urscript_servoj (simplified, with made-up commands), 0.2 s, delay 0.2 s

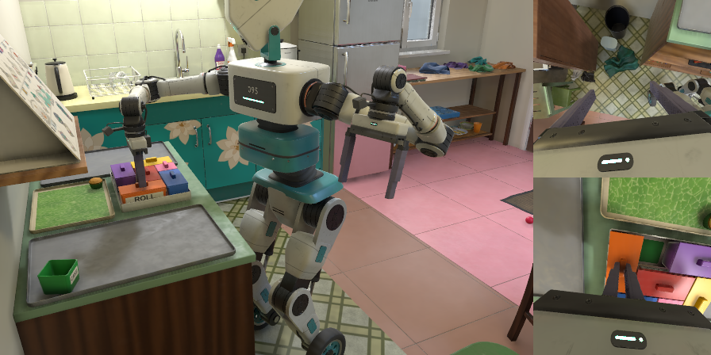R joints 81 49 -83 104 -95 92 74, 457 -227 79, 0 0 -100, -32 -95 0, 13. L joints 126 122 -84 128 -84 115 -172, 225 500 221, 26 0 -97, 0 -100 0, 128. Torso joints 334. Base. Camera 1091 1087 675, -62 -68 -39, -73 68 -2
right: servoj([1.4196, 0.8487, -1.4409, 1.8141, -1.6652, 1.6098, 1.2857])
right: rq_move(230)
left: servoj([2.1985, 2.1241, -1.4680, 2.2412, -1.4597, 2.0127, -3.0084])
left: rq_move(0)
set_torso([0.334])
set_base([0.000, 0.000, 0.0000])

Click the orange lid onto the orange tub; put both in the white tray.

right: servoj([1.4156, 0.8493, -1.4437, 1.8190, -1.6693, 1.6054, 1.2901])
right: rq_move(206)
left: servoj([2.1987, 2.1235, -1.4667, 2.2406, -1.4587, 2.0140, -3.0082])
set_base([0.000, 0.000, 0.0003])
